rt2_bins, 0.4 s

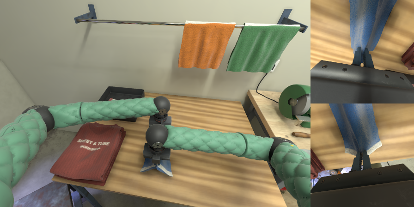R 464 -8 882, 0 0 -100, -11 -99 0, 6. L 631 -26 882, 0 0 -100, 10 99 0, 9. Base. Head 0 41. Camera 148 0 1531, 75 0 -66, 0 -100 0

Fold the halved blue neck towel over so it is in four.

0 129 129 173 128 129 130 239 130 128 173 128 128 128 245 128 128 128 128 128
